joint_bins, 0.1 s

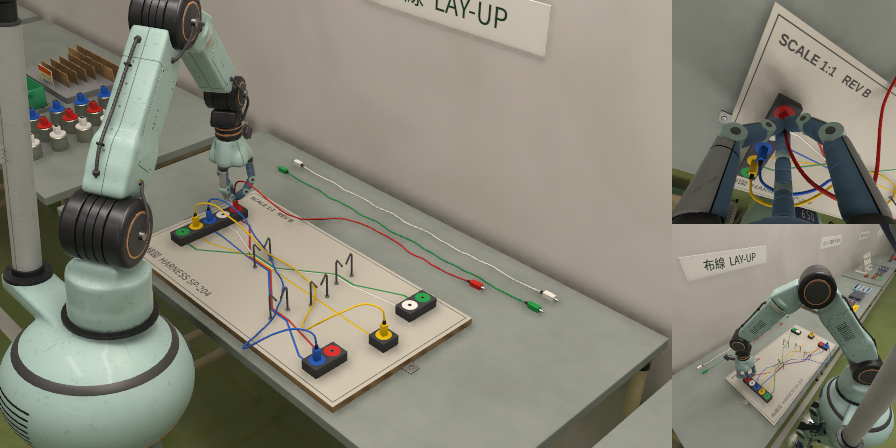R joints -30 31 104 -6 39 127, 415 252 58, 1 1 -100, -4 -100 -1, 1, tips 0 -8 144, 9 3 144, -7 3 143. Torso joints 292. Base. Camera -582 -1177 1044, 57 63 -52, 73 -68 -1

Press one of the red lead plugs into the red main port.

128 126 128 128 130 128 0 128 128 128 128 128 128 128 128 128 128 128 128 128
